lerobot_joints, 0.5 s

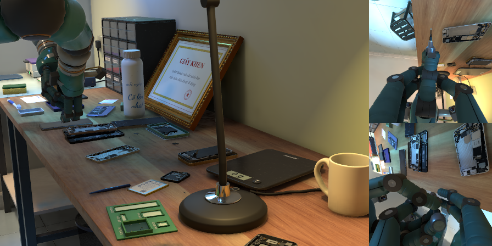R joints 109 75 -86 121 112 -40 144, 445 -46 128, 0 65 -76, 7 -76 -65, 27, tips 0 -23 145, 12 22 146, -12 22 147. L joints 101 57 -69 118 -91 45 89, 448 -66 152, 6 -71 -70, 99 10 -1, 4, tips 0 9 145, 12 -13 146, -12 -10 146. Torso joints 382. Base. Camera 172 -1256 391, 43 87 -25, 90 -45 -2
{"right_j1.pos": 109.4, "right_j2.pos": 74.7, "right_j3.pos": -85.6, "right_j4.pos": 120.5, "right_j5.pos": 112.3, "right_j6.pos": -39.5, "right_j7.pos": 144.4, "right_grip.pos": 22, "right_thumb_x.pos": 0.0, "right_thumb_y.pos": -22.7, "right_thumb_z.pos": 145.2, "right_index_x.pos": 11.5, "right_index_y.pos": 21.7, "right_index_z.pos": 146.5, "right_middle_x.pos": -11.5, "right_middle_y.pos": 21.6, "right_middle_z.pos": 146.9, "left_j1.pos": 101.1, "left_j2.pos": 56.7, "left_j3.pos": -68.6, "left_j4.pos": 117.6, "left_j5.pos": -90.9, "left_j6.pos": 44.7, "left_j7.pos": 88.6, "left_grip.pos": 3, "left_thumb_x.pos": 0.0, "left_thumb_y.pos": 9.1, "left_thumb_z.pos": 145.1, "left_index_x.pos": 11.5, "left_index_y.pos": -13.1, "left_index_z.pos": 146.4, "left_middle_x.pos": -11.5, "left_middle_y.pos": -10.4, "left_middle_z.pos": 146.3, "t1.pos": 382.4, "forward.pos": 0.0, "left.pos": 0.0, "turn_left.pos": 0.0}

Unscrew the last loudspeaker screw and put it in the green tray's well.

{"right_j1.pos": 103.2, "right_j2.pos": 75.2, "right_j3.pos": -80.2, "right_j4.pos": 115.6, "right_j5.pos": 125.4, "right_j6.pos": -43.3, "right_j7.pos": 129.5, "right_grip.pos": 22, "right_thumb_x.pos": 0.0, "right_thumb_y.pos": -22.8, "right_thumb_z.pos": 145.2, "right_index_x.pos": 11.5, "right_index_y.pos": 22.1, "right_index_z.pos": 147.3, "right_middle_x.pos": -11.5, "right_middle_y.pos": 21.4, "right_middle_z.pos": 147.0, "left_j1.pos": 101.1, "left_j2.pos": 56.7, "left_j3.pos": -68.6, "left_j4.pos": 117.6, "left_j5.pos": -90.9, "left_j6.pos": 44.7, "left_j7.pos": 88.5, "left_grip.pos": 0, "left_thumb_x.pos": 0.0, "left_thumb_y.pos": 1.2, "left_thumb_z.pos": 141.5, "left_index_x.pos": 11.5, "left_index_y.pos": -6.4, "left_index_z.pos": 143.7, "left_middle_x.pos": -11.5, "left_middle_y.pos": -3.0, "left_middle_z.pos": 143.6, "t1.pos": 382.4, "forward.pos": 0.2, "left.pos": 0.0, "turn_left.pos": 0.0}
